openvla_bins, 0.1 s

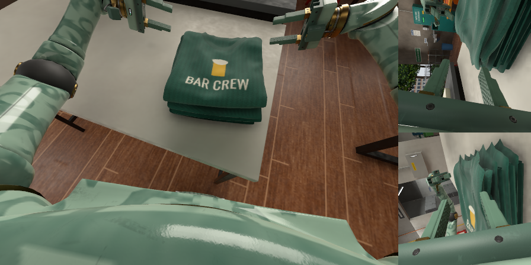R 236 -312 409, -92 -11 37, 30 41 86, 48. L -101 -368 428, 96 13 25, -28 33 90, 47. Base. Head 8 66. Camera 372, 0 -41 -91

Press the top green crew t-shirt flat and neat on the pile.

126 127 126 128 124 129 111 130 128 125 127 132 125 109 128 128 128 128 128
